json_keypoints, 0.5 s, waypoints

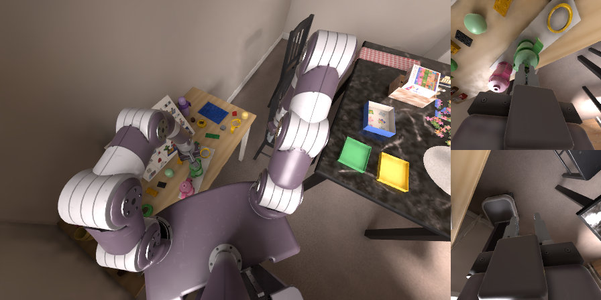R 335 -386 248, 1 0 -100, 0 -100 0, 35. L 381 27 165, -2 0 -100, 0 -100 0, 8. Base. Camera 4 -23 938, 44 -15 -89, -32 -95 0
{"right": {"points": [334.0, -386.0, 368.1, 334.8, -359.0, 248.0, 334.9, -413.9, 248.2]}, "left": {"points": [383.5, 27.5, 285.1, 380.9, 13.5, 165.2, 381.0, 41.1, 165.1]}, "base": [0.0, 0.0, 0.000]}

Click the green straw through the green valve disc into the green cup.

{"right": {"points": [332.5, -385.8, 368.4, 333.4, -359.0, 248.3, 334.2, -413.8, 248.6]}, "left": {"points": [379.9, 28.6, 264.5, 379.7, 17.6, 144.6, 379.6, 37.6, 144.4]}}
